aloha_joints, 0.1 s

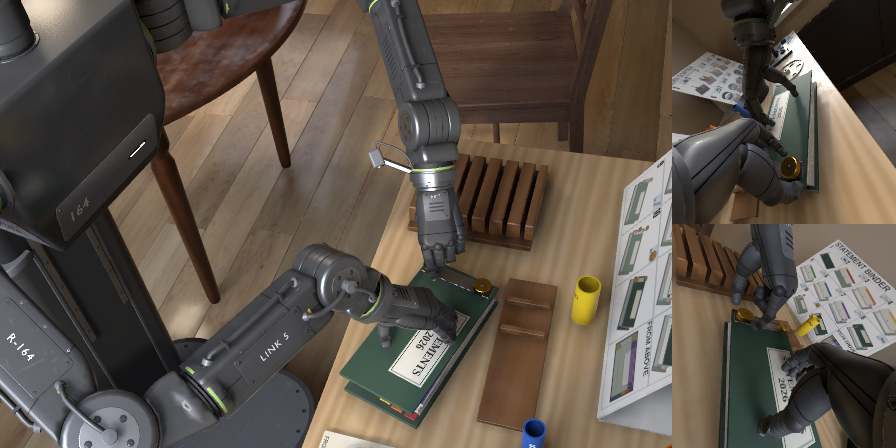R joints 55 18 -77 95 36 -62 36, 500 69 51, 1 0 -100, 75 66 1, 64, tips 12 1 104, 17 78 106, 3 78 105, -11 78 102, -23 79 90. L joints 89 58 -117 106 95 -28 -21, 475 189 59, -1 2 -100, -48 88 2, 22, tips 12 -15 104, 12 -63 105, 6 -36 62, -8 -34 55, -18 -33 50. Torso joints 688. Base. Camera 778 -466 915, -39 57 -72, 88 46 -12
[1.557, 1.010, -2.048, 1.849, 1.652, -0.497, -0.362, 0.28, 0.012, -0.015, 0.104, 0.012, -0.063, 0.105, 0.006, -0.036, 0.062, -0.008, -0.034, 0.055, -0.018, -0.033, 0.050, 0.965, 0.306, -1.336, 1.655, 0.636, -1.088, 0.621, 0.80, 0.012, 0.001, 0.104, 0.017, 0.078, 0.106, 0.003, 0.078, 0.105, -0.011, 0.078, 0.102, -0.023, 0.079, 0.090, 0.688, 0.000, 0.000, 0.000]

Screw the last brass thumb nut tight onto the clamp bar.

[1.469, 1.056, -1.957, 1.988, 0.984, -0.568, 0.550, 0.28, 0.012, -0.015, 0.104, 0.012, -0.064, 0.105, 0.006, -0.036, 0.062, -0.008, -0.034, 0.055, -0.018, -0.033, 0.050, 0.949, 0.304, -1.346, 1.629, 0.630, -1.068, 0.616, 0.77, 0.013, 0.005, 0.105, 0.017, 0.078, 0.106, 0.004, 0.080, 0.107, -0.011, 0.078, 0.102, -0.023, 0.079, 0.090, 0.687, 0.000, 0.000, 0.000]
